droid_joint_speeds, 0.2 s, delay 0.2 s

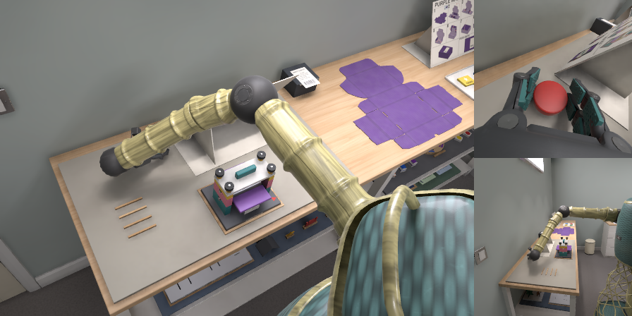R joints 99 9 42 75 -111 -91 139, 913 -190 50, 31 -81 -50, -93 -35 0, 57. Torso joints 724. Base. Camera 130 248 1097, 43 -46 -78, -65 -76 10

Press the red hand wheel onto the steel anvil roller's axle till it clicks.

[0.25, 0.25, 0.28, 0.29, 0.24, -0.12, -0.09, 0.58, 0.002, 0.000, 0.000, 0.00]
